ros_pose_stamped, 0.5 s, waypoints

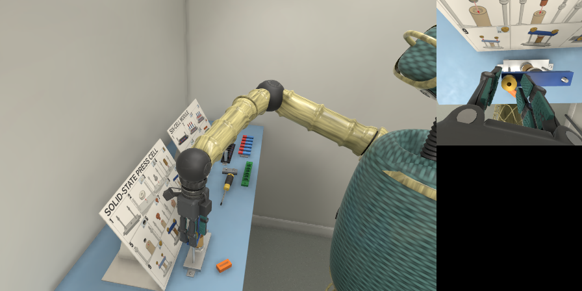R 494 345 140, 1 0 -100, 20 -98 0, 41. Base. Camera 79 753 737, 56 -68 -47, -76 -65 3
pose: {position: {x: 0.4936, y: 0.3446, z: 0.1395}, orientation: {x: -0.995, y: -0.099, z: -0.004, w: 0.002}}
gripper: {position: 0.0405}
base: {forward: 0.0000, left: 0.0000, turn_left: 0.000}

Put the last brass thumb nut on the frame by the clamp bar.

pose: {position: {x: 0.4535, y: 0.3166, z: 0.1765}, orientation: {x: -0.995, y: -0.099, z: -0.004, w: 0.002}}
base: {forward: 0.0001, left: 0.0000, turn_left: 0.000}
